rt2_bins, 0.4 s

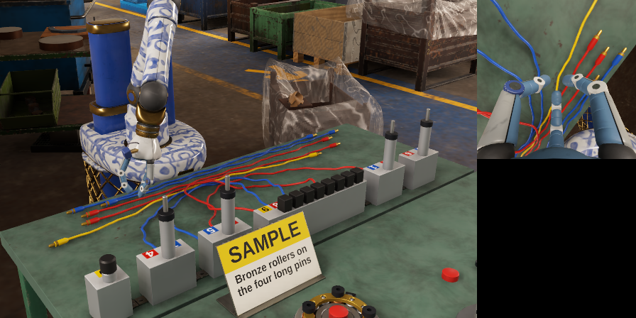R 419 -231 83, 0 -26 -96, -100 -2 0, 23, tips 0 -20 147, 17 10 147, -17 10 146. Base. Camera 1652 -839 764, -73 56 -40, 61 79 -1

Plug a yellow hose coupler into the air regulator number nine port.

0 128 128 128 128 128 128 213 128 128 128 128 128 128 128 128 128 128 97 128
